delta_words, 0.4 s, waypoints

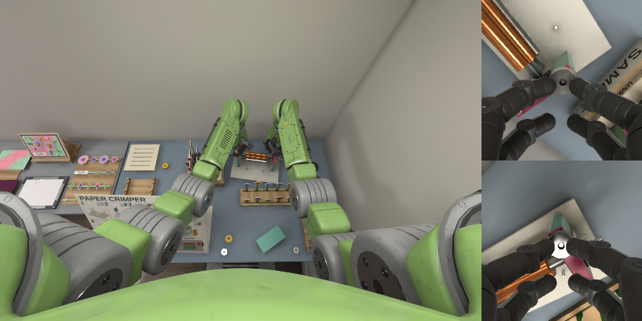R 153 764 461, 0 100 1, 79 0 -61, 9, tips 18 -13 147, 18 12 146, -18 13 147, -18 -13 147. L -20 761 455, 0 100 0, -73 0 -68, 10, tips 18 14 147, 18 -13 147, -18 -13 147, -18 13 146. Base. Head 0 62. Camera 892, 0 88 47, 100 0 0

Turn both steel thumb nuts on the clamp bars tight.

R left 8 down 5 away 11 cw 53 tipleft 1 open 4t501500500i500503503m500500500r500500500 L left 6 down 4 near 9 ccw 36t500500500i500500500m500500500r500500500 B500500500
